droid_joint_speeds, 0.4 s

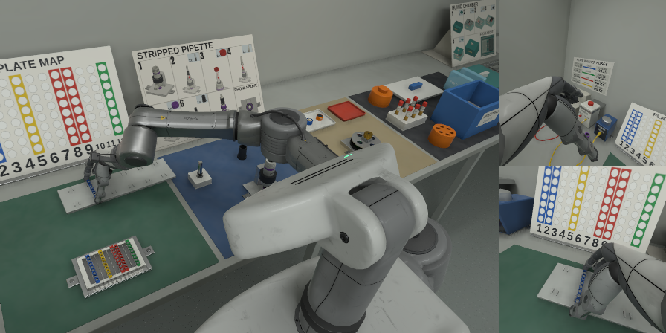R joints 84 24 -76 65 -117 47 -103, 737 140 26, -1 44 -90, 100 1 -1, 53, tips 11 3 134, 16 96 136, 7 47 77, -11 43 68. L joints -12 105 58 133 -116 89 -62, 476 394 390, 77 -14 -62, -40 -86 -31, 104, tips 9 10 133, 25 -112 135, 6 -113 135, -11 -113 131. Torso joints 592. Base. Camera -60 221 765, 61 -45 -65, -51 -85 11

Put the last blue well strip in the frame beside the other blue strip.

[0.11, 0.07, 0.03, 0.18, 0.03, 0.14, 0.11, 0.63, 0.000, 0.000, 0.000, 0.000, 0.000, 0.000, 0.000, 0.000, 0.000, 0.000, 0.002, -0.003, 0.00, 0.00, 0.00, 0.00, 0.00, 0.00, 0.00, 0.00, 0.000, 0.000, 0.000, 0.000, 0.000, 0.000, 0.000, 0.000, 0.000, 0.000, 0.000, 0.000, 0.000, 0.000, 0.000, 0.000]
